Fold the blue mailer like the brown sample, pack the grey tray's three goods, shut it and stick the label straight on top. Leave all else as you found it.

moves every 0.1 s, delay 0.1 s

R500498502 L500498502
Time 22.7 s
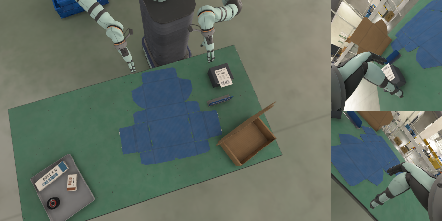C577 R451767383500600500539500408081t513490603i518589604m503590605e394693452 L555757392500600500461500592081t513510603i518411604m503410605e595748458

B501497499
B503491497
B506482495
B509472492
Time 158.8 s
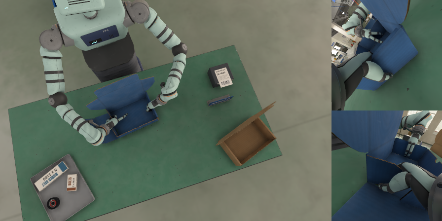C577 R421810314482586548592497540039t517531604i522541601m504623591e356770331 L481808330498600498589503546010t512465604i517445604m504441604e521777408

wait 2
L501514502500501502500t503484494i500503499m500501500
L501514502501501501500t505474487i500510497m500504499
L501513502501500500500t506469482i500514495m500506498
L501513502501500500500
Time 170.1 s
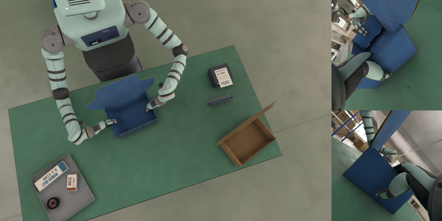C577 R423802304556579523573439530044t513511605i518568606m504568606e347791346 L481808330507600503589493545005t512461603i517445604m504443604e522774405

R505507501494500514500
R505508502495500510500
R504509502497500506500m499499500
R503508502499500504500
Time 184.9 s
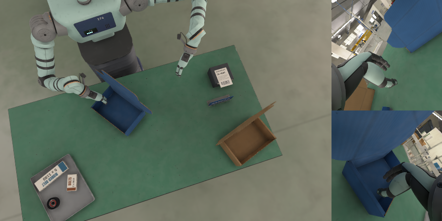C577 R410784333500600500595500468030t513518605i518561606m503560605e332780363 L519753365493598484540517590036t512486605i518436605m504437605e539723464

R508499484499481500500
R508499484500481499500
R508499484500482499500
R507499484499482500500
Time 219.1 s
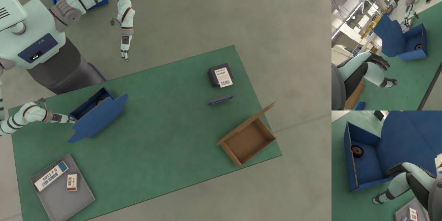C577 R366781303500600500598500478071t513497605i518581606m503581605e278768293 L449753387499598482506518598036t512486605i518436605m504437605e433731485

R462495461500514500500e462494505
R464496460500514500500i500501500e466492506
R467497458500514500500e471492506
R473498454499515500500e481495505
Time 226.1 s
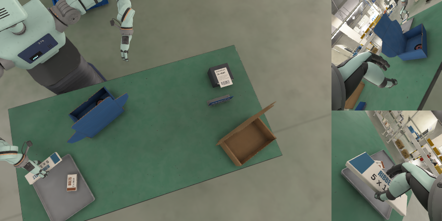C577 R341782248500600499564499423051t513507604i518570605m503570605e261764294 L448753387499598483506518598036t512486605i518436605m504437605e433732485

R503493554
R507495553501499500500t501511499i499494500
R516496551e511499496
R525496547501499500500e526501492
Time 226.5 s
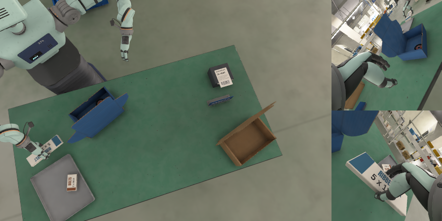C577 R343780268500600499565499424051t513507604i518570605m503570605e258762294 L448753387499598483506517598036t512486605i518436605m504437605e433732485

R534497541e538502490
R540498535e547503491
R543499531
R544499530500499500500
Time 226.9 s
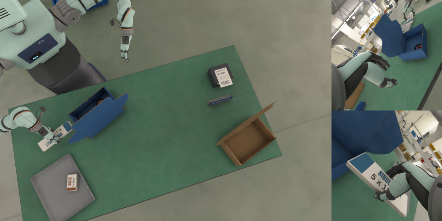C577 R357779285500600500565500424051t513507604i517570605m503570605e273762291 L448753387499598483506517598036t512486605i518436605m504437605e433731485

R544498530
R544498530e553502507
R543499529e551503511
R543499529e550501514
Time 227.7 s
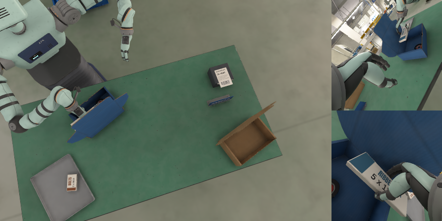C577 R399781312499600500567500425051t513507604i517570605m503570605e320761299 L449753387499598483506517598036t512486605i518436605m504437605e433731485

R508516506
R501520501
R498525500
R498530500t499511500
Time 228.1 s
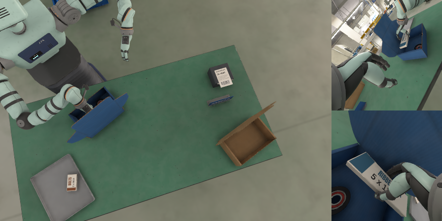C577 R403789314500600500567500425051t513507604i517570605m503570605e321767302 L448753387499598483506518598036t512486605i518436605m504437605e433731485

R499532500
R499530500
R498524500
R498518500
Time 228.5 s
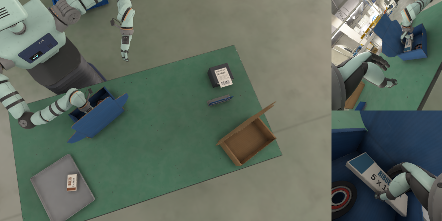C577 R403803314500600500567500425051t513507605i517570605m503570605e318773304 L448753387499598482506518598036t512486605i518436605m504437605e433731485

R498513500
R499509500
R499504501
hold
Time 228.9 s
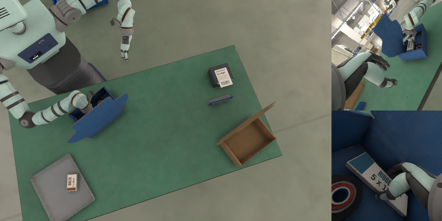C577 R403809314500600500567500425051t513507605i517570605m503570605e317775305 L448753387499598482506518598036t512486605i518436605m504437605e433731485

hold
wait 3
R498497500
R497497499
hold
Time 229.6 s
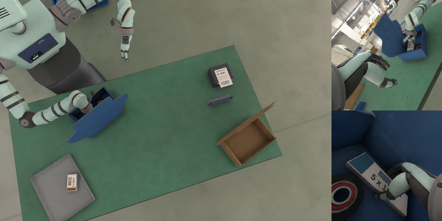C577 R403809315500600500567500425051t513507605i517570605m503570605e317775305 L448753387499598482506518598036t512486605i518436605m504437605e433731485

hold
hold
R499499501t500506500i500497500m500498500
Rt501500500i500499500m500499500
Rt500499500i500501500m500501500
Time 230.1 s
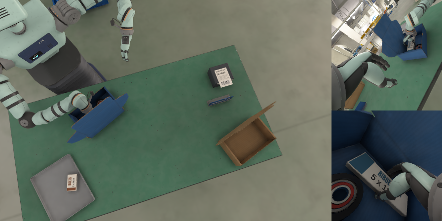C577 R402810314500600500567500425051t513506605i517570605m503570605e317775305 L448753387499598482506518598036t512486605i518436605m504437605e433731485

Rt500499500i500502500m500502500
Rt500499500i500503500m500503500
Rt500498500i500503500m500503500
Rt500494500i500506500m500506500
Rt500496500m500506500
Rm501506500
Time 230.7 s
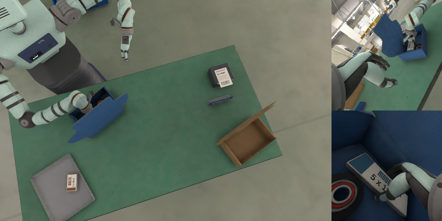C577 R402809315500600500567500425062t513501605i517577605m503575605e317775305 L448753387499598482506518598036t512486605i518436605m504437605e433731485

hold
R498498500m501503500
hold
R499488501m500502499
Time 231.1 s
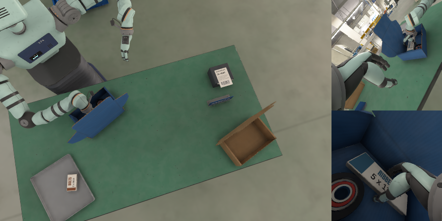C577 R402809314500600500567500425066t513500605i517578605m504580606e317775305 L448753387499598482506518598036t512486605i518436605m504437605e433731485

R499470501m500500499
R498457500
R498453500m500499500
R495455498499499500500e507477491
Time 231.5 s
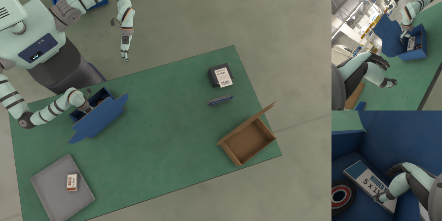C577 R402796315500600500567500425066t513500605i517578605m504580605e318772304 L448753387499598482506518598036t512486605i518436605m504437605e433731485

R488458494498498501500
R477468486498496501500
R464484477497493501500
R455494472496491502500
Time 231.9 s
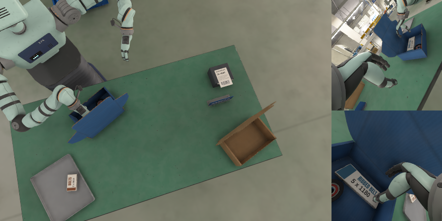C577 R393781308500600497571498430066t513500605i517578605m504579605e312763296 L449753387499598482506518598036t512486605i518436605m504437605e433731485

R452497471496490503500
R453497472496490503500e448503489
R454497472496491502500e446503494
R453498471496491502500e444500497
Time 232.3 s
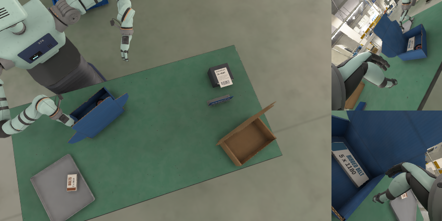C577 R372780296498599490581496442066t513500605i517578605m504579605e289764291 L448753387499598482506518598036t512486605i518436605m504437605e433731485

R453498471496491502500e444497500
R454498470495491502500e445496504
R456497469495490503500e448494508
R464498464495488503500e459496510
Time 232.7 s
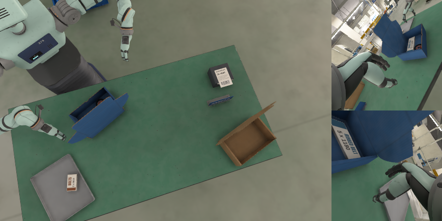C577 R355779284497599483588495453066t513500605i517578605m504579605e269763291 L448753387499598482506518598036t512486605i518436605m504437605e433732485

R478500456493486503500e477501508
R494502452492486503500e498505503
R510503451493486503500e518507497
R520503452493485503500e531507493
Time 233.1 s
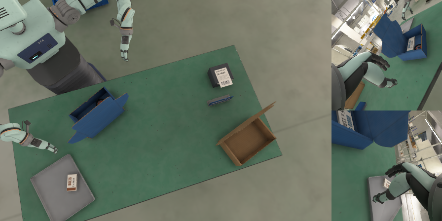C577 R349780262498596473597495475066t513500605i517578605m504579605e261763294 L448753387499598482506518598036t512486605i518436605m504437605e433731485

R523504453492486503500e537506492
R524504454492486503500e540503493
R524505456493487503500
R523510459494489502500
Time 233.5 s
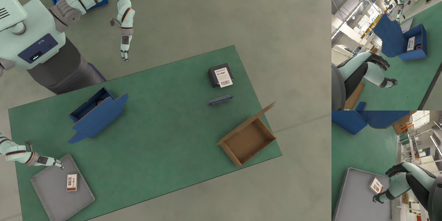C577 R358782243500594465600498494066t513500605i517578605m504579605e272764292 L448753387499598483506518598036t512486605i518436605m504437605e433731485

R521518463495492501500
R518525468496495501500
R516529472
R512524481
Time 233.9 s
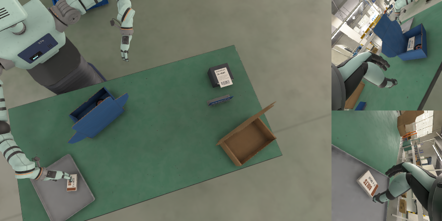C577 R367793224502592460600500504066t513500605i517578605m504579605e293763291 L448753387499598483506517598036t512486605i518436605m504437605e433731485

R506511493
hold
hold
R500498502
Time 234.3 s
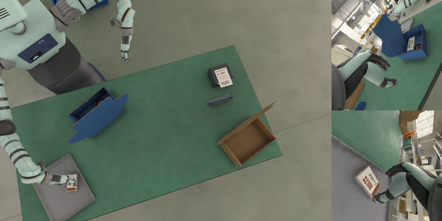C577 R368796222502591459600500504066t513500605i517578605m504579605e296763291 L448753387499598482506518598036t512486605i518436605m504437605e433732485

hold
hold
R501499502
hold
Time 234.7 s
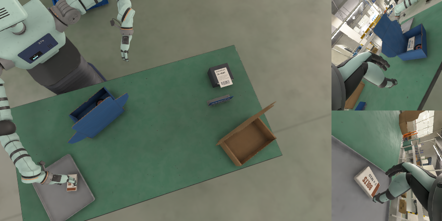C577 R369796223502591459600500504066t513500605i517578605m504579605e297763291 L448753387499598483506518598036t512486605i518436605m504437605e433731485

hold
hold
R499510501500501500500m500499500
R499521501
R499521501500501500500
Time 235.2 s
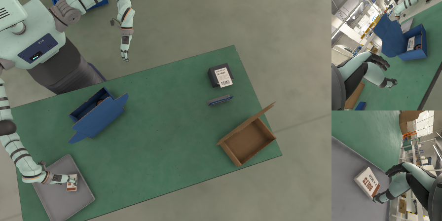C577 R369800223501591459600500503066t513500605i517578605m504579605e297765292 L448753387499598482506518598036t512486605i518436605m504437605e433731485

R499516501
R499513502
R498510502
R498505501
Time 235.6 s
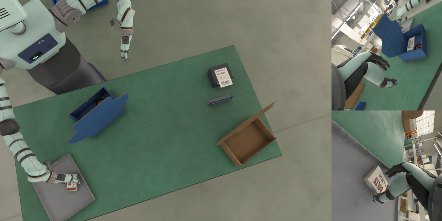C577 R369808223501591459600500502066t513500605i517578605m504578605e298767293 L448753387499598482506518598036t512486605i518436605m504437605e433731485

R499501501
hold
R499498501
hold
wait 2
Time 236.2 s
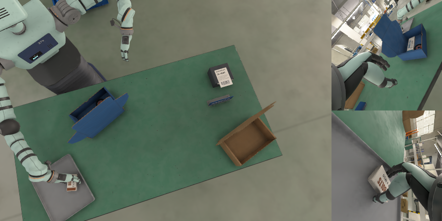C577 R369809223501591459600500503066t513500605i517578605m504578605e298767293 L448753387499598482506518598036t512486605i518436605m504437605e433731485

R498497500
hold
R498498501
hold
hold
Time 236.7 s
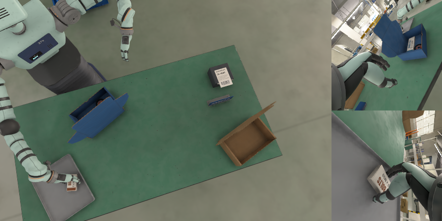C577 R369809223501591459600500503066t513500605i517578605m504578605e298767293 L448753387499598482506518598036t512486605i518436605m504437605e433731485

Rt500504500i500495500m500495500
hold
Rt500504500i500495500m500495500
Rt500504500i500495500m500495500
Rt500504500i500495500m500495500
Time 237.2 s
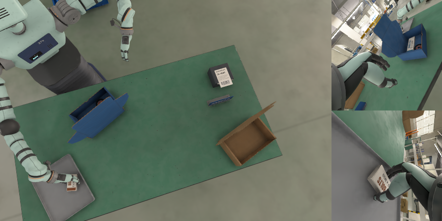C577 R369809223501591459600500502057t513504605i517573605m504574605e298767293 L448753387499598482506518598036t512486605i518436605m504437605e433731485

Rt500504500i500495500m500495500
Rt500504500i500495500m500495500
Rt500499500i500498500m499500500
Rt500504500i500498500m499500500
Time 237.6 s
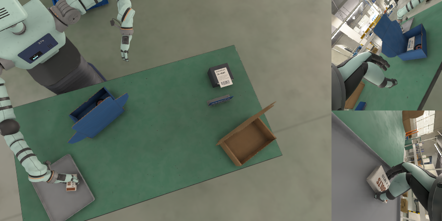C577 R369809223501591459600500503049t513507605i517568605m503569605e298767293 L448753387499598482506518598036t512486605i518436605m504437605e433731485

Rt500509500i500496500m500499500
Rt500513499i500494499m500497499
Rt500511499
Rt500511499i500492499m500495499
hold
hold
Rt501511499
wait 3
R499497501
R499491501
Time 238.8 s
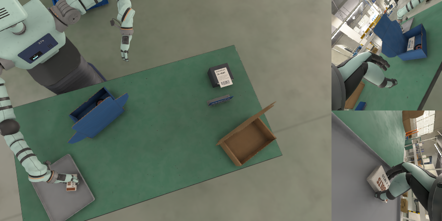C577 R369809223501591459600500502047t513509605i518568605m503568605e298767293 L448753387499598483506518598036t512486605i518436605m504437605e433731485

R499481501
R499475501
R499472502
R499478502
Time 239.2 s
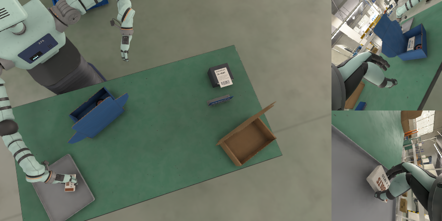C577 R369803223501591459600500503047t514509605i518568605m503568605e297765292 L448753387499598483506517598036t512486605i518436605m504437605e433731485

R499489501
R499496501
hold
hold
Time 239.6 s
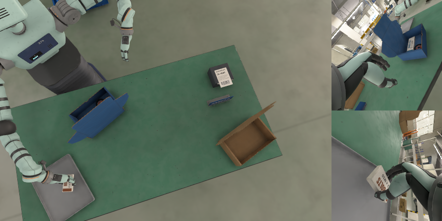C577 R369797223501591459600500502047t514509605i518568605m503568605e296764291 L448753387499598483506518598036t512486605i518436605m504437605e433731485

R493479513
R486462526500501500500
R481461534500504500500
R479468539501507500500
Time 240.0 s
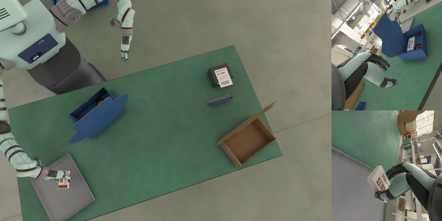C577 R365788230500591459600500501047t514509605i518568605m503568605e289764291 L448753387499598483506518598036t512486605i518436605m504437605e433732485

R478479543501511500500
R477489546501514500500
R477494548501516500500
R477495548501517500500
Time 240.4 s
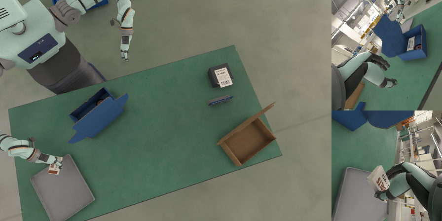C577 R354780252492591460598500480047t514509605i518568605m503568605e269764292 L448753387499598483506518598036t512486605i518436605m504437605e433731485

R478496549501517500500e481498504
R483496550501517500500e491498502
R497496550501516500500e511497496
R512497548501516501500
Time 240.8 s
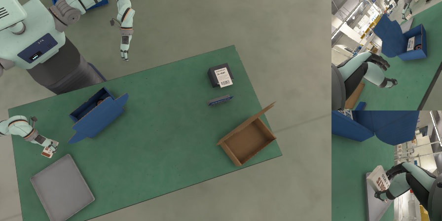C577 R348779273483591463590499457047t514508605i518567605m503568605e265762292 L448753387499598483506518598036t512486605i518436605m504437605e433731485

R528498541500513501500t499511499m500496500
R540498535500510500500
R544499532501508500500
R544498530500508500500e562497505
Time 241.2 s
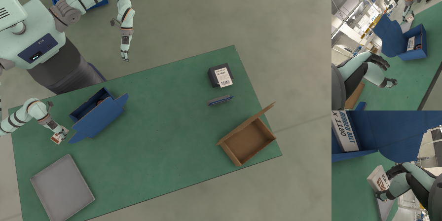C577 R361779287477591466582500443047t513509605i518567605m503568605e283761290 L448753387499598483506517598036t512486605i518436605m504437605e433731485

R543498530500508499500e559488507
R543499530500508499500e556476508
R543499529500507499500e554470511
R543499529501507499500e552469516
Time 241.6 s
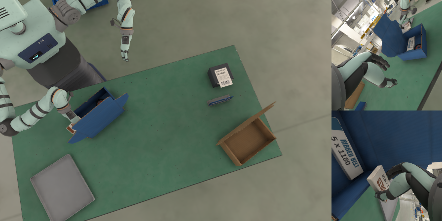C577 R384780302472591469574500433047t513509605i518567605m503568605e315751293 L448753387499598483506517598036t512486605i518436605m504437605e433731485

R540501527501507499500e547476521
R535503523501506499500
R521509515501504499500
R507516506
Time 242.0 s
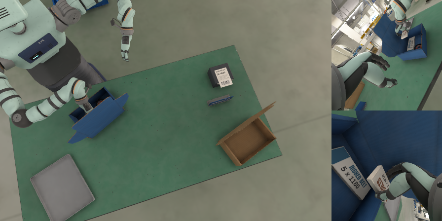C577 R399783311469591472567500426047t513509605i518567605m503568605e332745302 L449753387499598482506518598036t512486605i518436605m504437605e433731485

R499522501
R497526500
R498529500
R499529501
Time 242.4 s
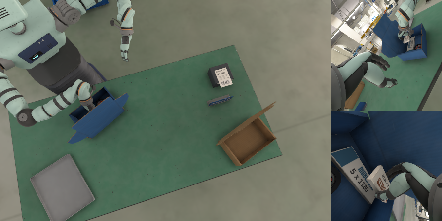C577 R399794311470591473567500426047t513509605i518567605m503568605e331753304 L448753387499598483506518598036t512486605i518436605m504437605e433731485

R499524501
R498518501
R498513500
R498509500
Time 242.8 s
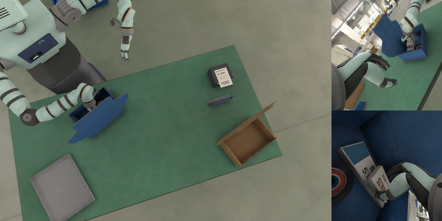C577 R399804311470591473567500426047t513509605i518567605m503568605e330759305 L448753387499598482506518598036t512486605i518436605m504437605e433731485

R499504500
hold
hold
hold
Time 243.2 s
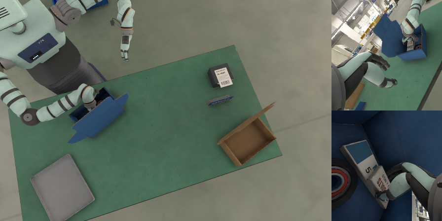C577 R399805311470591473567500426047t512508604i517567605m503568605e330759305 L448753387499598482506518598036t512486605i518436605m504437605e433731485

R499498500
hold
Rt502511499
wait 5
L498498500t500499500
R498499501t500505500i500497500m500498500 L496496496499498501500i500501500m500501500
R497500501t500499500i500501500m500501500 L493495491499496501500
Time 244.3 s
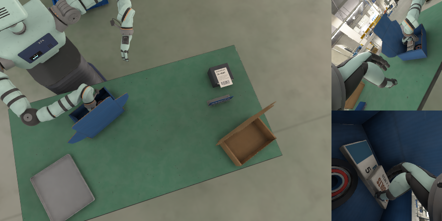C577 R399805311470591473567500426047t513508604i517567605m503568605e330759305 L448753386498598482505518598036t513485605i518437605m504437605e433730485

L492494489499496502500
R498497500t500498500i500501500m500502500 L491493487499495502500
R498483500t500498500i500502500m500502500 L489492483498494502500e502480491
R498467500t500496500i500503500m500503500 L487490480498492503500e505486488
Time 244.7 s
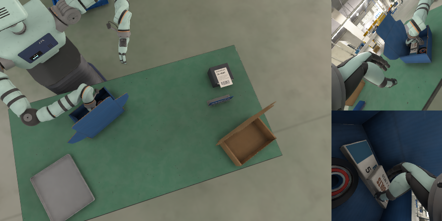C577 R399803311470591473567500426052t513506604i517570605m503570605e330758305 L445751379497598480496520598035t513485605i518437605m504438605e433722482

R498458501t500494500i500508500m500507500 L486489479497491504500
R497456501t500496500 L486489477497491504500
R493454501501500498500i500504500 L486489476497491504500
R487454502502500495500 L485489476497491503500
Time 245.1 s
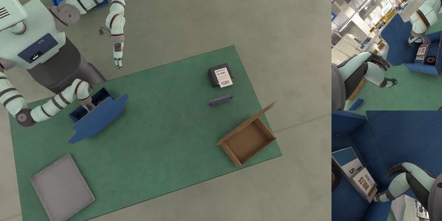C577 R398784312471592473568500426063t513501604i518577605m503577605e330747301 L439747369494597476482522596035t513485605i518437605m504438605e439725474

R477455503504499491500 L486489478498492503500
R468456505506499488500 L486490479498492503500
R465456506507499487500e466477480 L486490479497492503500
R465457506507499487500e465481483 L487490480497492503500
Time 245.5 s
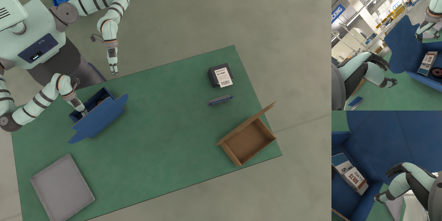C577 R388768313486597479568494427063t513501604i518577605m503577605e322737295 L434743361493596473470524593035t513485605i518437605m504438605e443728466

R466457505507499487500e463482485 L488490480498492503500
R468458504507498487500e463484488 L488491479498492504500
R477459500507498486500e468494491 L486490477497491504500
R489462494508499485500e476506494 L484488474497490504500
